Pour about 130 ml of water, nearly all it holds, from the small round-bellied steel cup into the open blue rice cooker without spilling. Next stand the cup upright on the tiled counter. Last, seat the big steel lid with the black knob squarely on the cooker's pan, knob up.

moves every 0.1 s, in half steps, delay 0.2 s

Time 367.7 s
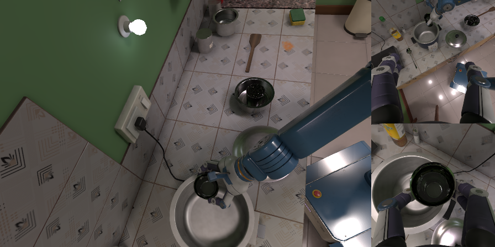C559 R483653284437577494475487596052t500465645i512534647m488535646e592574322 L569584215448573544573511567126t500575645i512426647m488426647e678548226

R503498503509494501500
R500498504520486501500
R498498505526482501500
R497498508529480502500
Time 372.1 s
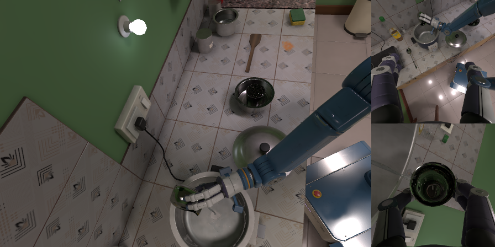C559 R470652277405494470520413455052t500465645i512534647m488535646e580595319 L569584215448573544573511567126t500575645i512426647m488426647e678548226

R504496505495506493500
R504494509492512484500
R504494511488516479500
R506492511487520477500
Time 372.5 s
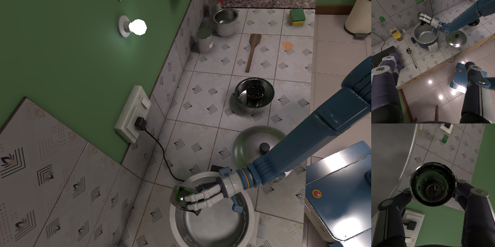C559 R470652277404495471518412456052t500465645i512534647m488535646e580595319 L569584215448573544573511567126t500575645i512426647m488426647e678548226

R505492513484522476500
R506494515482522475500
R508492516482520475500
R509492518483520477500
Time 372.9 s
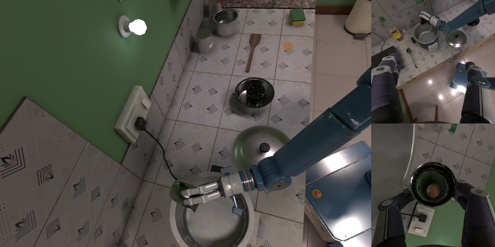C559 R470652280402509485497407464052t500465645i512534647m488535646e585590316 L569584215448573544573511567126t500575645i512426647m488426647e678548226

R511494517483522477500
R511494517481522477500
R512494519479520478500
R511492524477522479500
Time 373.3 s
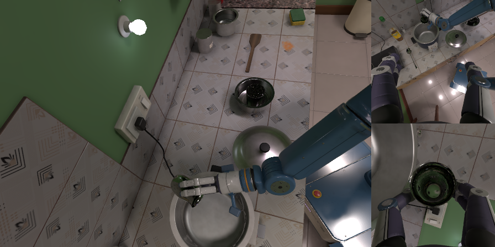C559 R470651283403526498475405480052t500465645i512534647m488535646e589585315 L569584215448573544573511567126t500575645i512426647m488426647e678548226

R513492527478522481500
R511494530477522485500
R510496532476524488500
R510496539475526490500
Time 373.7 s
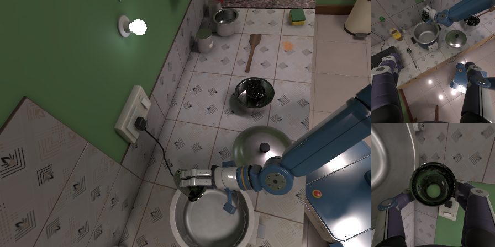C559 R471651287409541507459409501052t500465645i512534647m488535646e590582316 L569584215448573544573511567126t500575645i512426647m488426647e678548226

R507496542476526492500
R506496545474526495500
R505494547476526498500
R506494549477526500500
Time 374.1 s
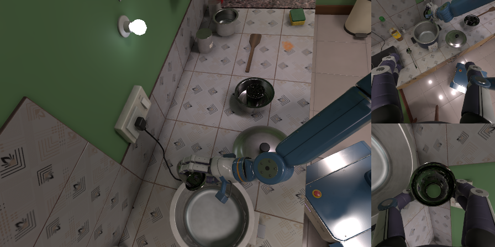C559 R472650295415551515454415525052t500465645i512534647m488535646e590579319 L569584214448573544573511567126t500575645i512426647m488426647e678548226

R506496549475528501500
R504496550475528501500
R505496552477528502500
R503496552478530504500
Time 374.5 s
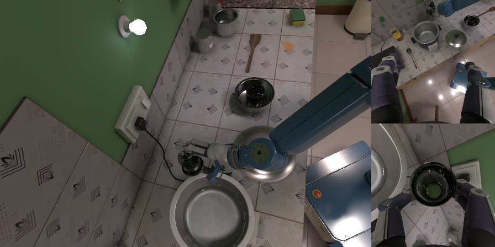C559 R472650305419555521461423550052t500465645i512534647m488535646e589577324 L569584215448573544573511567126t500575645i512426647m488426647e678548226

R503496552479528506500
R503498552477528507500
R503500552477528507500
R504504554478528504500
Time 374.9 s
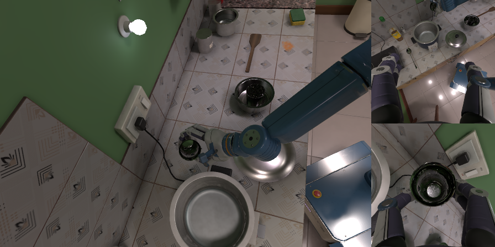C559 R471649316423558528475433570052t500465645i512534647m488535646e587576329 L569584215448573544573511567126t500575645i512426647m488426647e678548226

R504506556478528504500
R502510557476528505500
R502514557479528506500
R503516559479528506500
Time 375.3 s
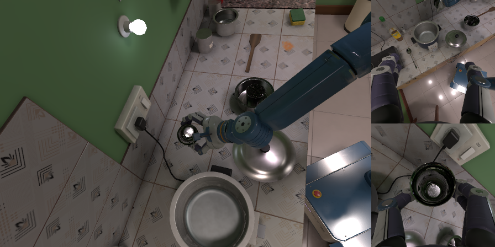C559 R471651327428561533494446584052t500465645i512534647m488535646e584576335 L569584215448573544573511567126t500575645i512426647m488426647e678548226

R504520561478528504500
R502526561476528505500
R503532563477528507500
R505536562479528506500
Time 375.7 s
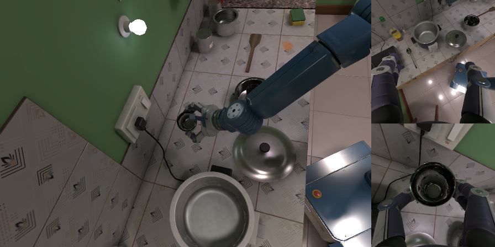C559 R470655339433565537514462591052t500465645i512534647m488535646e581577342 L569584215448573544573511567126t500575645i512426647m488426647e678548226

R505544564478528504500
R503548563478528504500
R504558567476530505500
R505566564479528506500
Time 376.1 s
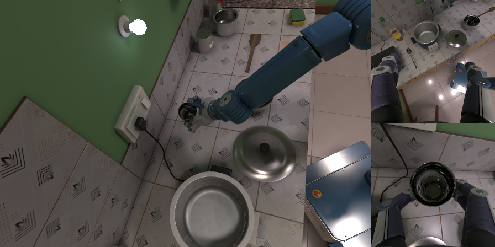C559 R469664352439569538534479592052t500465645i512534647m488535646e577581350 L569584215448573544573511567126t500575645i512426647m488426647e678548226

R506578555482522505500
R508588544488518502500
R509584529493512503500
R511576517
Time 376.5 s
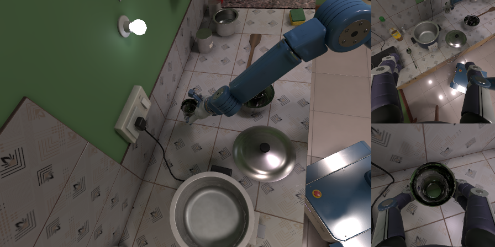C559 R469679364444574538552496585052t500465645i512534647m488535646e572590357 L569584215448573544573511567126t500575645i512426647m488426647e678548226

R512562510
R513542506501502502500
R513526506
R513514506
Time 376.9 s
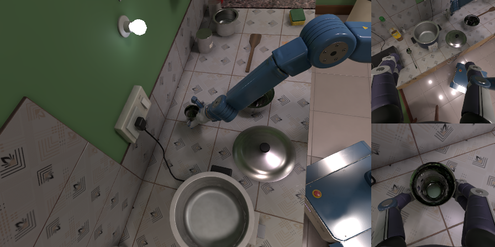C559 R468697368446575538557499582052t500465645i512534647m488535646e568602357 L569584215448573544573511567126t500575645i512426647m488426647e678548226

R512504504500500500500
hold
hold
hold
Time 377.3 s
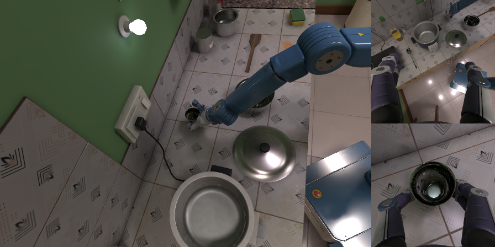C559 R468701368446575538557500582052t500465645i512534647m488535646e567605356 L570584215448573544573511567126t500575645i512426647m488426647e678548226

Rt500515497i500488498m500488498
Rt500499500i500499500m500499500
Rt500498500i500502500m500502500
Rt500496500i500504500m500504500
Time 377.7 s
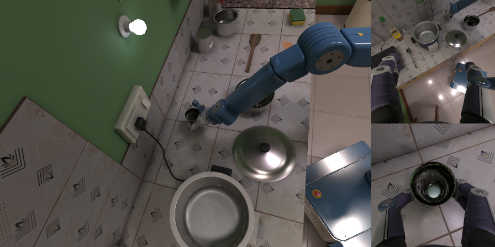C559 R468701368446575538557500582052t500465645i512534647m488535646e567605356 L570584215448573544573511567126t500575645i512426647m488426647e678548226

R513498506t500491500i500511500m500510500
Rt500489500i500511500m500511500
Rt500493500i500507500m500507500
Rm500502500
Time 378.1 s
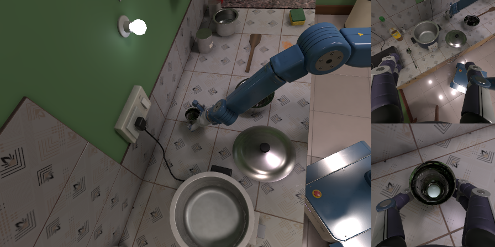C559 R468702368446575538557500582063t500460645i512539647m488540646e567606356 L569584215448573544573511567126t500575645i512426647m488426647e678548226

hold
hold
R514490503
R521476498
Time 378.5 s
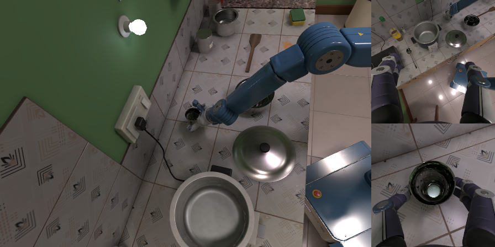C559 R468701368446575538557500582076t500453645i512546647m488546646e567605356 L569584215448573544573511567126t500575645i512426647m488426647e678548226

R529458493
R535438491
R536426488
R536418488
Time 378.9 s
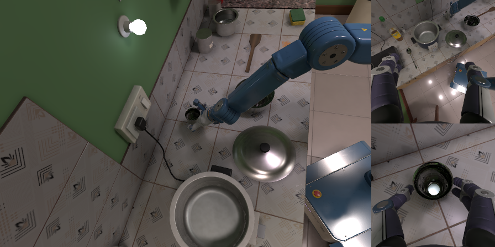C559 R470697367446575538557500582076t500453645i512546647m488546646e568600356 L569584215448573544573511567126t500575645i512426647m488426647e678548226

R532422490
R527434492
R520456497
R512480504
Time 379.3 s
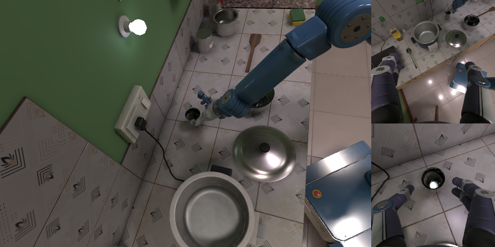C559 R476680363445575538557500582076t500453645i512546647m488546646e574585358 L569584215448573544573511567126t500575645i512426647m488426647e678548226

hold
hold
hold
R508498503
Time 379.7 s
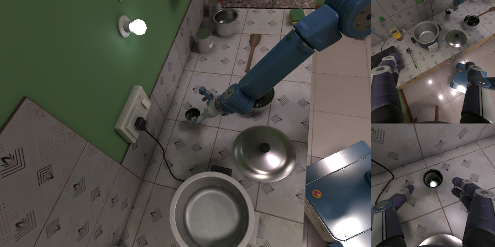C559 R478675362446575538557500582076t500453645i512546647m488546646e577581359 L569584215448573544573511567126t500575645i512426647m488426647e678548226

hold
R506496504501496502500
R497496503501488504500
R489492500504478505500
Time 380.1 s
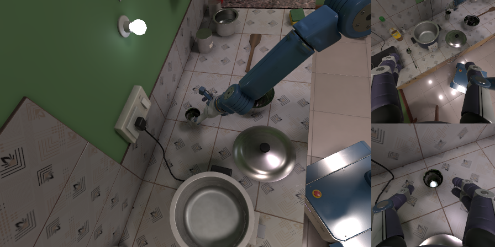C559 R478675362446575538557500582076t500453645i512546647m488546646e577581358 L569584215448573544573511567126t500575645i512426647m488426647e678548226

R482490492507464506500
R479488484507452506500
R484490474507442506500
R494494462509430507500
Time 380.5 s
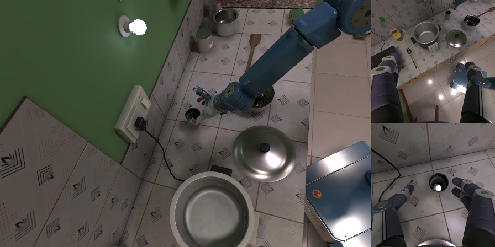C559 R474673360437572530542499591076t500453645i512546647m488546646e577581361 L569584215448573544573511567126t500575645i512426647m488426647e678548226

R513500450510420505500
R535510440511412502500
R555514436510406503500
R577518439509402501500
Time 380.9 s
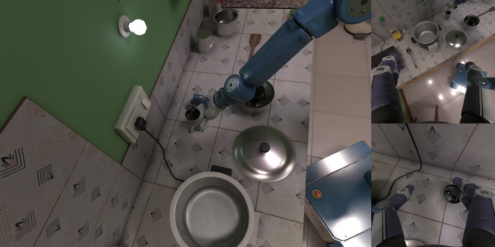C559 R470672350427569499491493599076t500453645i512546647m488546646e578580369 L569584215448573544573511567126t500575645i512426647m488426647e678548226

R602526448509406496500
R624532461511406489500
R632530482510410488500
R635528500510416486500
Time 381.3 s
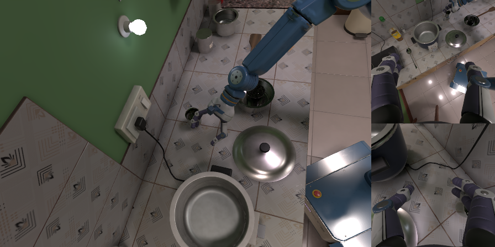C559 R484675335444571457429485568076t500453645i512546647m488546646e581581381 L569584215448573544573511567126t500575645i512426647m488426647e678548226

R632524516509424484500
R624518528508434482500
R605514535509446484500
R583508533508458486500
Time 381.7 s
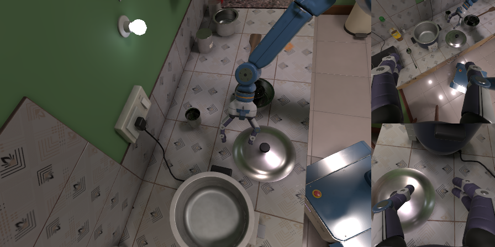C559 R512682332485578439401490512076t500453645i512546647m488546646e584583390 L569584215448573544573511567126t500575645i512426647m488426647e678548226

R559504527507472489500
R536500521503484492500
R518498513
hold
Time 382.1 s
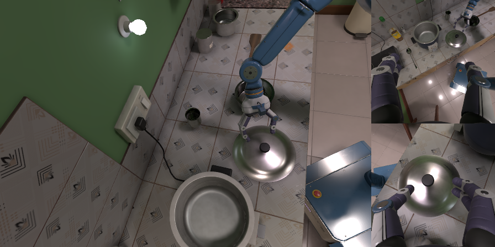C559 R530685337511581442402499479076t500453645i512546647m488546646e586585395 L569584215448573544573511567126t500575645i512426647m488426647e678548226

hold
R507498506t500502500i500499500m500499500
R511510502t500505500i500495500m500495500
R518524495t500505500
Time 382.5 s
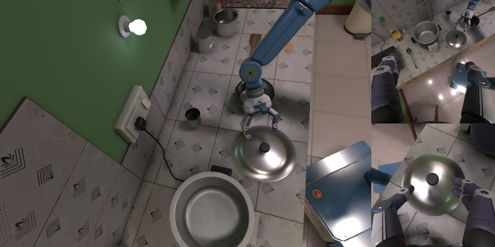C559 R532685338514581443403500476076t500453645i512546647m488546646e586585396 L569584215448573544573511567126t500575645i512426647m488426647e678548226

R517534489t500505500i500495500m500495500
R517538487t500505500i500495500m500495500
R516538485t500505500i500495500m500495500
R513534484t500507500i500494500m500494500
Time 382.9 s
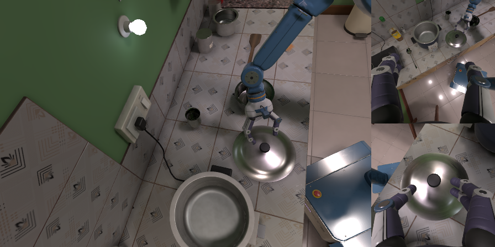C559 R533690335514581443403500476066t500458645i512541647m488542646e583586393 L569584215448573544573511567126t500575645i512426647m488426647e678548226

R511526489t500501500i500498500m500498500
R509518495
hold
R504500505
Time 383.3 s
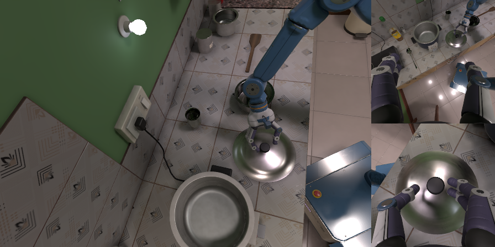C559 R535698331515581443403500476055t500464645i512536647m488536646e579588387 L569584214448573544573511567126t500575645i512426647m488426647e678548226

hold
R505496507
hold
hold
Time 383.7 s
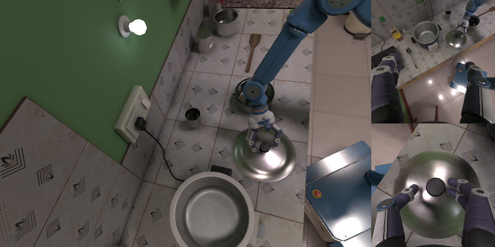C559 R535700330514581443403500476057t500462645i512536647m488536646e578589385 L569584215448573544573511567126t500575645i512426647m488426647e678548226

hold
R505496507
hold
R505496507
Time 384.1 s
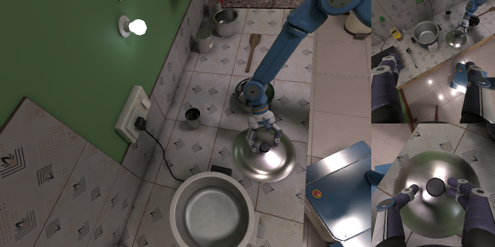C559 R535700330514581443403500476057t500462645i512536647m488536646e578589385 L569584215448573544573511567126t500575645i512426647m488426647e678548226

hold
hold
R502496506t500505500i500495500m500495500
R500496504
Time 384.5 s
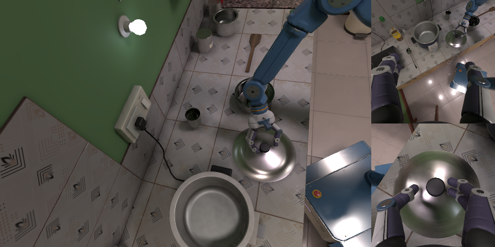C559 R535700330514581443403500476057t500462645i512536647m488536646e578589385 L569584215448573544573511567126t500575645i512426647m488426647e678548226

R500498504t500505500i500495500m500495500
R502496506t500505500i500494500m500495500
R505484507t500505500i500494500m500495500
R505470507t500505500i500494500m500495500
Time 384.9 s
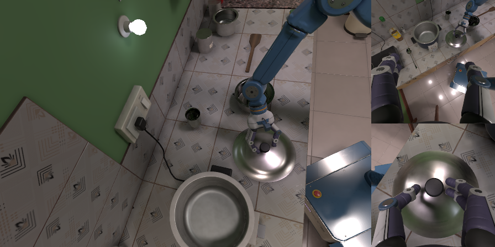C559 R535699330514581443403500476048t500467645i512532647m488532647e578589385 L569584215448573544573511567126t500575645i512426647m488426647e678548226

R505450507t500505500i500494500m500495500
R505432507502502499500t500505500i500494500m500495500
R504412505502506499500t500505500i500494500m500495500
R503398503502508499500t500505500i500494500m500495500
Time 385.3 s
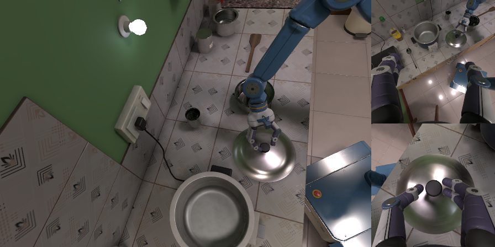C559 R534694330514581443403500476036t500473645i512525647m488526646e581586387 L569584215448573544573511567126t500575645i512426647m488426647e678548226

R503392501500510500500t500505500i500494500m500495500
R499392496499514498500t500505500i500494500m500495500
R495396491501520497500t500505500i500494499m500495500
R490400485502524499500t500505500i500494499m500495500
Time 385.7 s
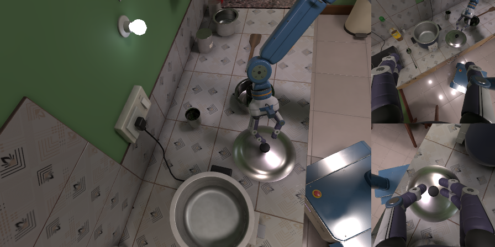C559 R533673329510581442402499482023t500479645i512518647m488520646e590576393 L569584215448573544573511567126t500575645i512426647m488426647e678548226

R482414475500524500500t500505500i500494500m500495500
R473428463498526501500t500505500m500495500
R459446447498526501500t500505500i500495500m500495500
R447462433500524500500t500505500i500495500m500495500
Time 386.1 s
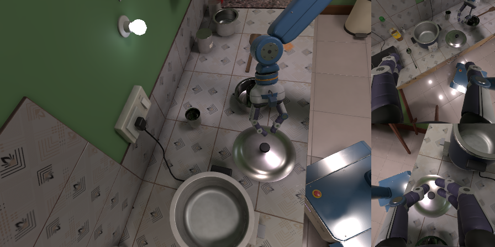C559 R530652324501581442400500498010t500485645i512511646m488515647e599567391 L569584215448573544573511567126t500575645i512426647m488426647e678548226

R438478421499524498500t500505500i500496500m500495500
R436490417498522501500t500505500i500497500m500495500
R437498419498522501500t500502500i500499500m500497500
R438502421498520501500t500506497i500494498m500495498
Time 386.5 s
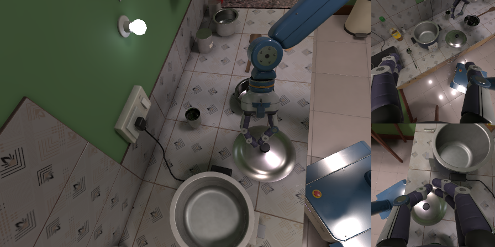C559 R518643310491582443401500516000t500491645i512506647m488509647e597560371 L569584215448573544573511567126t500575645i512426647m488426647e678548226

R438506421496518501500t500515492i500487494m500488494
R438512421499518503500t500523486i500481489m500482490
R440518422499516503500t500517491i500486493m500488494
R443522423498516501500t500509495i500492496m500494497
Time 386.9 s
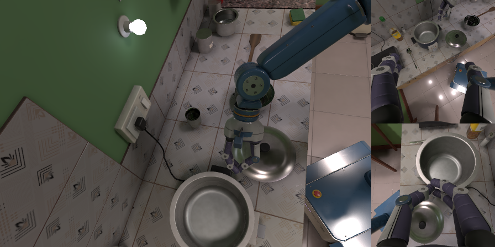C559 R503643292483581445405501530000t500496644i512503646m488504645e590566350 L569584215448573544573511567126t500575645i512426647m488426647e678548226

R456530435497512499500t500501499i500497499m500499500
R473538451499510498500t500497501i500501500m500502501
R487536471501506497500m500502501
R498528484499504498500t500499500
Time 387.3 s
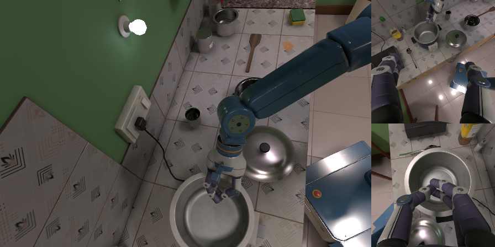C559 R490648275478582447409501540000t500497643i512502646m488503645e581580335 L569584214448573544573511567126t500575645i512426647m488426647e678548226

R509518496
hold
hold
R523520510
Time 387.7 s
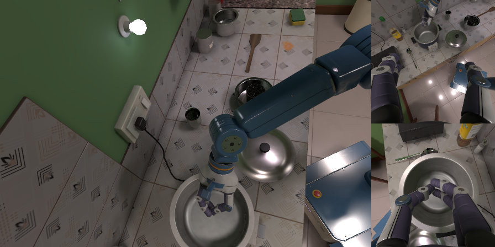C559 R485652269476582447410502543000t500495644i512503646m488505646e578589331 L569584215448573544573511567126t500575645i512426647m488426647e678548226

R524522512
R531518525503496497500t500491502i500509502m500509502
R539510541501490497500t500477502i500522502m500522502
R548502559500486500500t500467501i500534501m500527501
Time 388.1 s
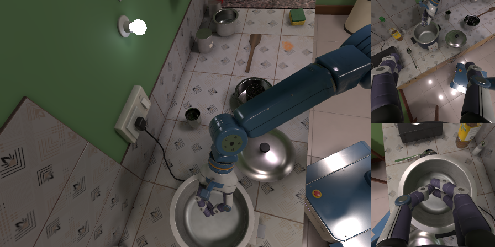C559 R484651269475581447410501544000t500495644i512503646m488505646e578589331 L569584215448573544573511567126t500575645i512426647m488426647e678548226

R556506573500484500500t500472500i500526500m500527500
R564512585499480498500i500519499m500518499
R564512589501478497500
R560510591502476499500t500498500i500504499
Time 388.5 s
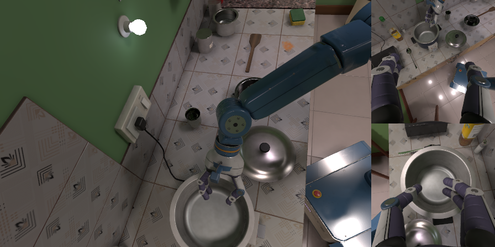C559 R491651279479581445406499535050t500465646i512532648m488531648e582578339 L569584215448573544573511567126t500575645i512426647m488426647e678548226

R558514589502476499500
R558520589500476500500
R556524592502476499500
R554532591502476499500
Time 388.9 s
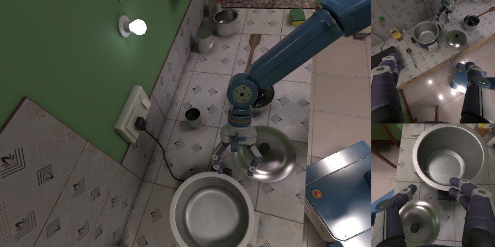C559 R504654298489581442402500518065t500458646i512540647m488540647e585570355 L569584215448573544573511567126t500575645i512426647m488426647e678548226

R553538589501476497500
R550546586503478497500
R550554586504478499500
R550560580504480499500
